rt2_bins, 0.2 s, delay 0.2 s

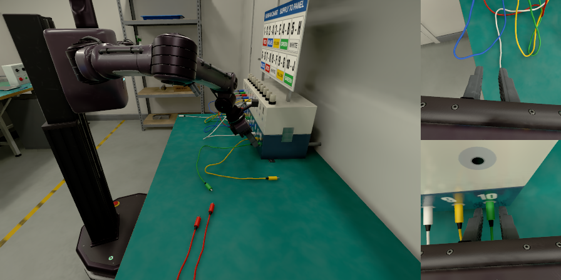R 593 -290 61, 54 -19 -82, -32 -95 0, 24. L 520 255 139, 45 -35 -82, -62 -79 0, 23. Base. Camera 189 -916 449, 29 84 -46, 94 -34 -2

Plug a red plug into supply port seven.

0 112 132 136 128 127 129 199 128 128 128 128 128 128 201 128 128 128
